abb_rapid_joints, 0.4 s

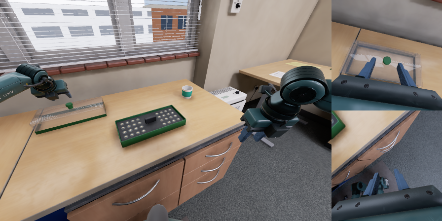R joints 86 74 -73 129 87 -95 54, 381 -292 893, 21 -2 -98, 0 -100 2, 41. L joints 89 51 -85 60 -118 59 -141, 686 488 894, 60 27 -75, 40 -92 -1, 60. Torso joints 260. Base. Head -3 36. Camera 117 -4 1204, 81 -4 -59, -5 -100 0
T_ROB_R: MoveAbsJ [86.4,73.7,-72.6,129.0,87.3,-95.0,54.3], vmax, fine, tool0;
T_ROB_R: g_MoveTo 40.5;
T_ROB_L: MoveAbsJ [89.0,50.9,-84.9,59.8,-117.6,59.3,-141.4], vmax, fine, tool0;
T_ROB_L: g_MoveTo 59.5;
Set_torso [259.9];
Set_base [0.0,0.0,0.0];
Set_head [-2.9,35.9];

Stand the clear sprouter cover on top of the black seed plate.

T_ROB_R: MoveAbsJ [86.4,73.6,-72.7,128.9,87.3,-95.1,54.3], vmax, fine, tool0;
T_ROB_L: MoveAbsJ [89.0,51.0,-84.9,59.9,-117.5,59.2,-141.4], vmax, fine, tool0;
Set_base [0.2,0.2,-0.2];
